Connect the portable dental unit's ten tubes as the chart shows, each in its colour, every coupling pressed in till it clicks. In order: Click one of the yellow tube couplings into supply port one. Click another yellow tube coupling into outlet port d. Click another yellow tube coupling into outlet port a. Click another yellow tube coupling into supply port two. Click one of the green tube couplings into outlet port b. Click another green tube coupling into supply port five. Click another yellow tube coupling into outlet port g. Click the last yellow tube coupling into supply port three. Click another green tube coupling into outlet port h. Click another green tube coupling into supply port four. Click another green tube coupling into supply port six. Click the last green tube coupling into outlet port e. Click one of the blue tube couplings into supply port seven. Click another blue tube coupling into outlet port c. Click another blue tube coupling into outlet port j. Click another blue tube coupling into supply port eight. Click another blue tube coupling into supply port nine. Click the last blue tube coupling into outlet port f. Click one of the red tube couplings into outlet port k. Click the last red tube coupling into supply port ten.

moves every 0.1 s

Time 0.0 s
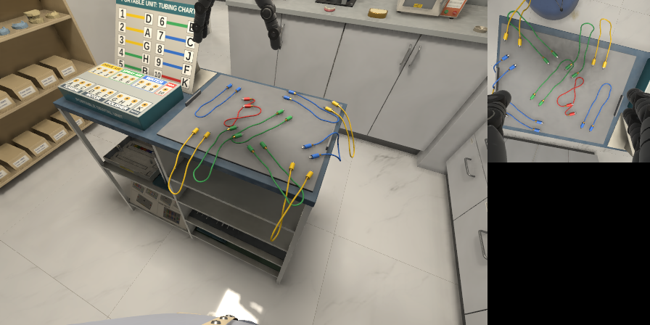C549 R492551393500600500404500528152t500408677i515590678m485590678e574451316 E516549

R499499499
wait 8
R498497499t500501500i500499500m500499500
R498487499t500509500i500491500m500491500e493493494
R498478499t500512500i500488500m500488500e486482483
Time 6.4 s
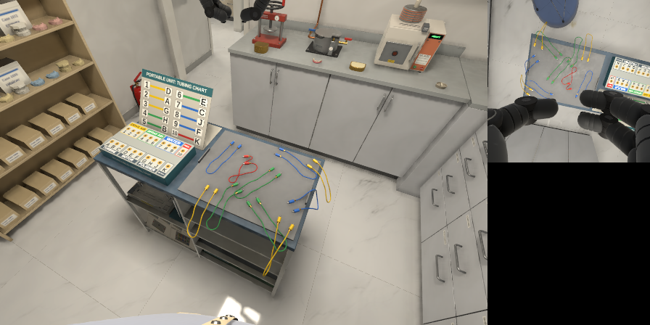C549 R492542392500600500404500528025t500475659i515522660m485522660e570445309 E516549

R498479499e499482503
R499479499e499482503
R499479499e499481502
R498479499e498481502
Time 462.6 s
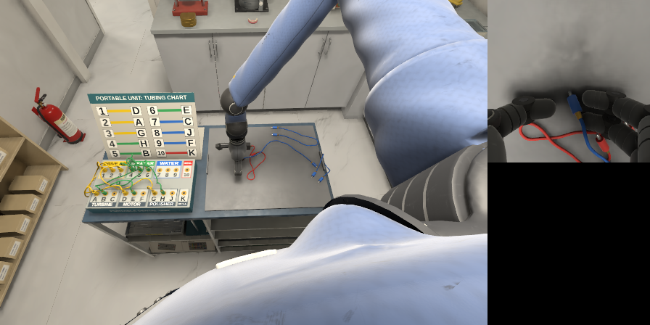C559 R491718384501600500500500600030t500473658i515525660m485526660e551544402 E475558

R500488498e511498500
R499484499e514497499
R500483500e513495499
R500483498e512495499
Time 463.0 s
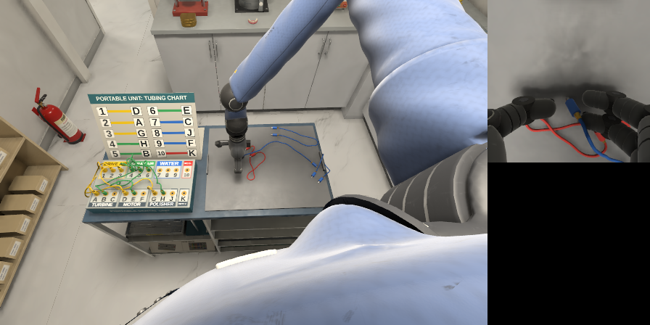C559 R491713384501600500500500600030t500473658i515525660m485526660e556542402 E475558

R499482500e511494499
R499488498e511500499
R499493498e509504499
R499497499e504503500
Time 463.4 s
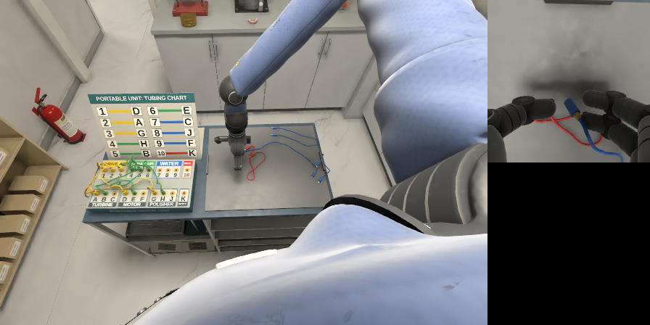C559 R490708384501600501500499600030t500473658i515525660m485526660e560540402 E475558

hold
hold
hold
hold
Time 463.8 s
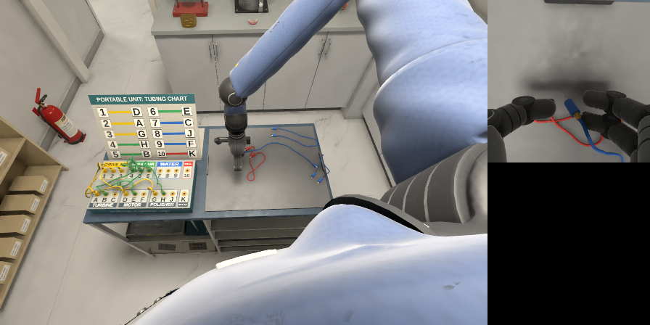C559 R491709384501600500500500600030t500473658i515525660m485526660e560542402 E475558

R500497499
hold
hold
hold
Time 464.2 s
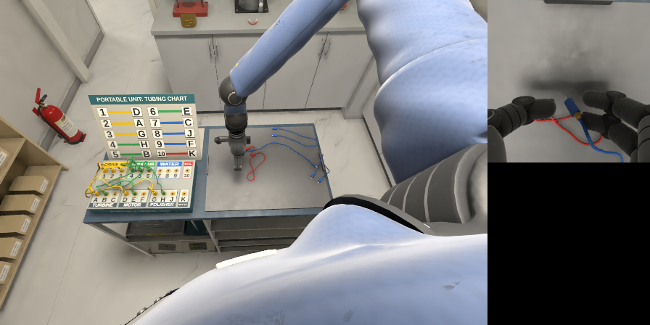C559 R491709384501600500500500600030t500473658i515525660m485526660e560542402 E475558

R500499499t500501500i500499500m500499500
R506498500500503500500t500502500e513505499
R512498500500509500500t500505498i500496498m500496498e530517497
R510499500500518500500t500501499i500499499m500499499e542531495
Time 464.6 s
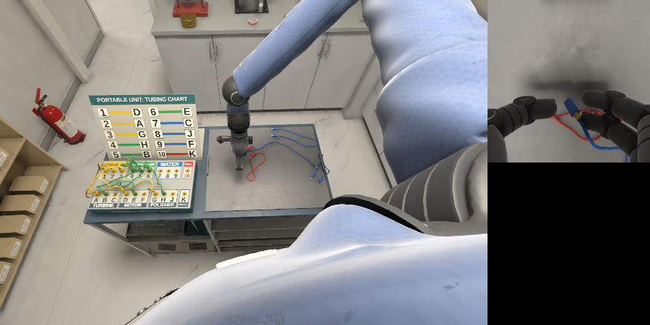C559 R494709384501600500506500600027t500475658i515524660m485525660e567545401 E475558

R505500499501526500500t500505498i500496498m500496498e541539493
R502498500501531500500t500499500i500500501m500500501e528531493
R500499499501534500500t500503499i500497499m500497499
R499499498501535499500t500497502i500501501m500501501
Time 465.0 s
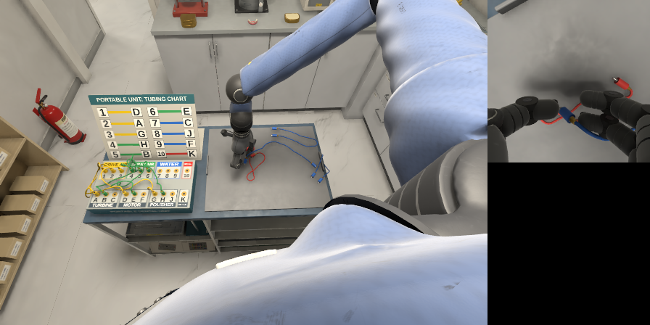C559 R494709384501600500550500587023t500477657i515522659m485523659e579557399 E475558

R500498499501535499500t500502501i500498500m500498500
R501499499501535500500t500499502i500501501m500501501e509509497
R502499499500535500500m500500501
R502499499500535500500
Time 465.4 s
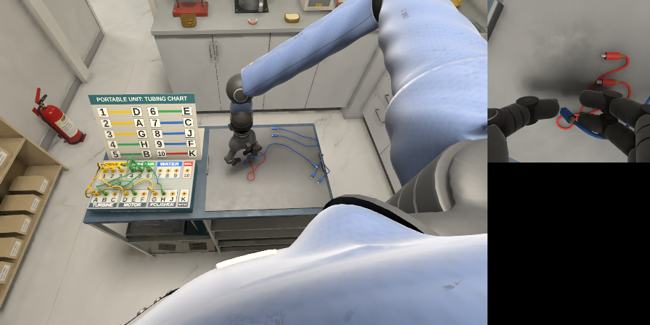C559 R495709385501600500588499548023t500477659i515522660m485522660e583561398 E475558

R501499499501535500500t500499500e508509497
R500499499501535500500
R501499498501535500500
R501499498501535500500e508507497
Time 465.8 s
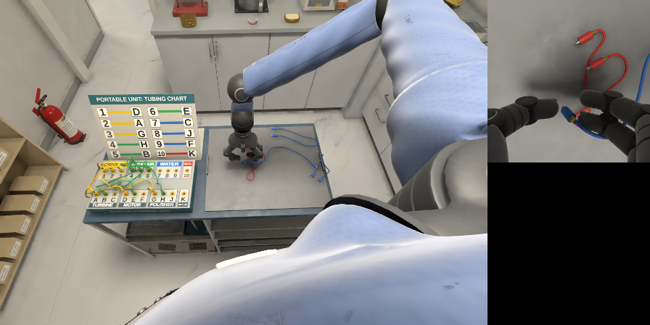C559 R496709385501600500600499495024t500476659i515522660m485522660e586565396 E475558

R501498499500535500500
R500498500500535500500
R501499499501535500500
R501499499501535500500e505507497
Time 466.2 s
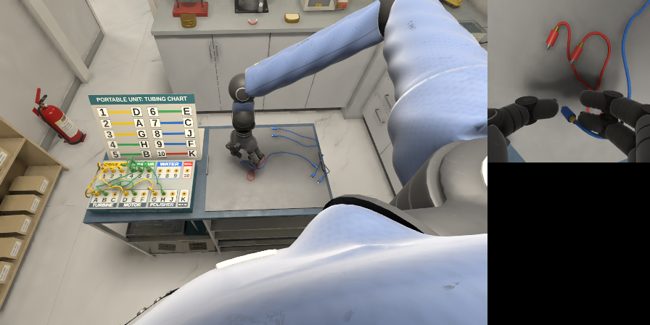C559 R496709385501600500583500444024t500476659i515522660m485522660e589568395 E475558

R501499499500535500500
R501499498500535500500
R502499498501535499500m500500499e505505498
R501498499501535499500
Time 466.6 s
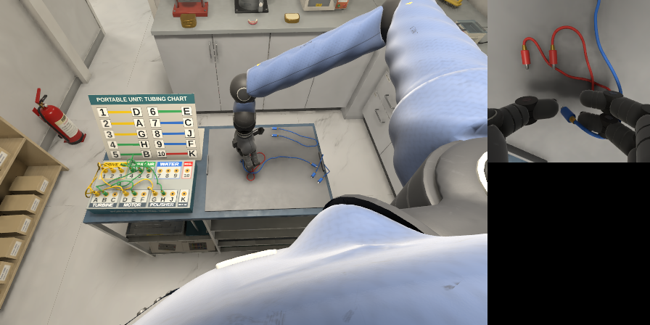C559 R497709385501600500542500409024t500476659i515522660m485522660e591570394 E475558

R500498499500535500500
R501499499500534500500
R501499499501534500500
R501499499501535500500e505506497
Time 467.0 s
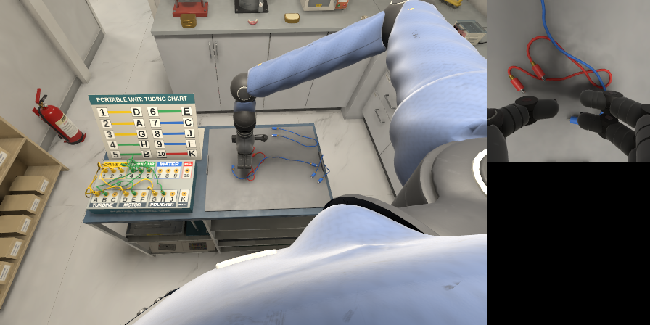C559 R498709385501600500489500401024t500476659i515522660m485522659e593574393 E475558

R501499499500535500500m500500501
R501498499500535500500
R501499499501535500500e502500499
R501499499501535500500
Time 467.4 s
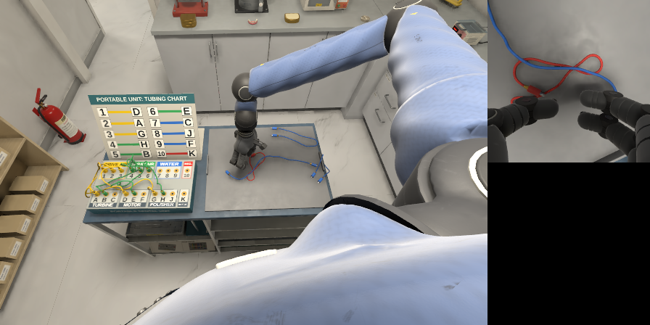C559 R498709385501600500439501421024t500476659i515522660m485523660e594575392 E475558

R501498499500535500500e503502498
R502499498500535500500
R501499499501535500500
R501499499501535500500
